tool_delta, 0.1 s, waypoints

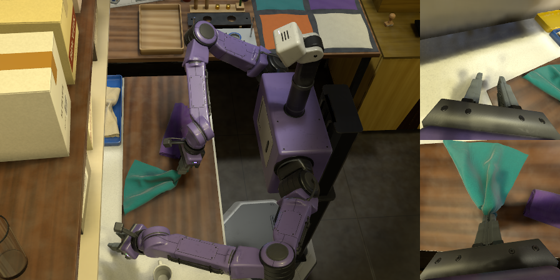R -11 1469 934, -26 96 -9, -26 2 96, 3. L -202 1451 657, -63 71 32, 46 0 89, 35. Base. Camera 1540, 5 81 59, 100 -6 0

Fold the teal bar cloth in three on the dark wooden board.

R475495501500499500501 L499500500500501501500 B500500500
